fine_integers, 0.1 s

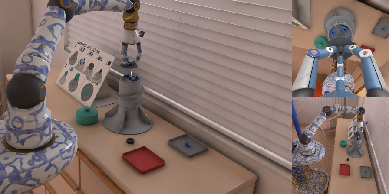R 587 198 312, 1 0 -100, -21 -98 -1, 19, tips 0 -18 146, 16 9 146, -14 8 146. Base. Camera -245 -929 741, 59 71 -39, 78 -62 7
58747,19846,31200,-31188,3377,-188,1909,0,-1818,14562,1600,866,14590,-1421,790,14613,0,0,0

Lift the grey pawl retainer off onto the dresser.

56020,18961,31770,-31205,3367,-125,408,0,-349,13854,-302,-196,13503,565,-305,13420,5,-3,0
